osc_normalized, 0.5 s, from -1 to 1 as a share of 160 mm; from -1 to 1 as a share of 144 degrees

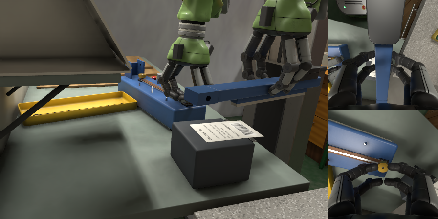R 542 209 73, 8 3 -100, -32 95 0, 17, tips 18 -17 131, 18 16 131, -18 9 128, -18 -9 128. L 482 396 160, 0 0 -100, 1 100 0, 29, tips 18 22 146, 18 -23 146, -18 -23 146, -18 22 146. Base. Camera 926 731 292, -50 -79 -35, -85 52 5

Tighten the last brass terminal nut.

[-0.037, -0.111, 0.000, 0.001, 0.000, -0.429, 0.96, 0.000, 0.001, -0.005, 0.000, 0.001, -0.006, 0.000, 0.004, -0.003, 0.000, 0.000, -0.007, 0.000, 0.000, 0.000, 0.000, 0.000, 0.000, 0.77, 0.000, 0.000, 0.000, 0.000, 0.000, 0.000, 0.000, 0.000, 0.000, 0.000, 0.000, 0.000, 0.000, 0.000, 0.000]
